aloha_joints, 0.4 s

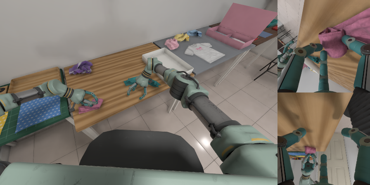R joints 71 -4 -83 26 -101 99 -13, 553 58 837, -34 46 -82, -94 -18 29, 89, tips 0 -53 147, 46 26 146, -46 26 147. L joints 61 67 -89 88 -70 54 86, 474 318 833, 16 -64 -75, -19 73 -66, 35, tips 0 54 147, 10 -6 147, -10 -6 147. Torso joints 397. Base. Head 3 52. Camera 102 7 1425, 62 3 -79, 5 -100 0
[1.065, 1.163, -1.546, 1.535, -1.216, 0.940, 1.507, 0.25, 0.000, 0.054, 0.147, 0.010, -0.006, 0.147, -0.010, -0.006, 0.147, 1.239, -0.063, -1.456, 0.456, -1.756, 1.724, -0.221, 0.63, 0.000, -0.053, 0.147, 0.046, 0.026, 0.146, -0.046, 0.026, 0.147, 0.397, 0.000, 0.000, 0.000, 0.049, 0.900]

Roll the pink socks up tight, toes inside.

[1.096, 1.166, -1.570, 1.561, -1.276, 0.932, 1.583, 0.26, 0.000, 0.056, 0.147, 0.010, -0.006, 0.147, -0.010, -0.006, 0.147, 1.239, -0.062, -1.456, 0.458, -1.756, 1.724, -0.221, 0.63, 0.000, -0.053, 0.147, 0.046, 0.027, 0.146, -0.046, 0.027, 0.147, 0.397, 0.000, 0.000, 0.000, 0.048, 0.900]
